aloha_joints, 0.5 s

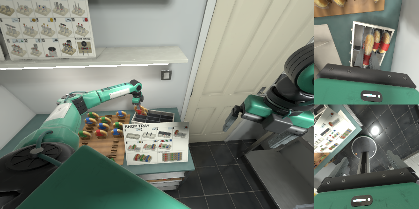R joints 108 41 -81 126 -66 98 -92, 403 -131 525, 0 0 -100, 0 -100 0, 110. L joints 59 55 -68 78 74 -82 -54, 633 453 185, -1 -1 -100, 97 26 -1, 16. Torso joints 872. Base. Head 26 43. Camera 131 38 809, 65 32 -68, 44 -90 0
[1.023, 0.960, -1.188, 1.369, 1.295, -1.439, -0.943, 0.15, 1.889, 0.714, -1.415, 2.206, -1.159, 1.712, -1.600, 1.00, 0.872, 0.000, 0.000, 0.000, 0.455, 0.750]

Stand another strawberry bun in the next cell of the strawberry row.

[0.955, 0.900, -1.223, 1.258, 1.285, -1.336, -0.985, 0.29, 1.890, 0.714, -1.414, 2.205, -1.157, 1.713, -1.600, 1.00, 0.872, 0.000, 0.000, 0.000, 0.453, 0.749]
